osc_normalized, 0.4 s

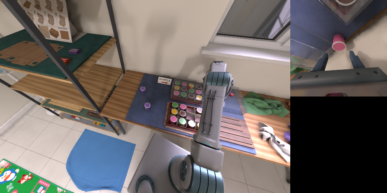R 838 -40 102, 42 -26 -87, 53 85 -1, 62. Base. Camera -11 186 724, 52 29 -81, 48 -88 0

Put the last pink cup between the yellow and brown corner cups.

[0.016, -0.002, -0.013, -0.011, -0.010, 0.000, -0.12, 0.000, 0.000, 0.000]
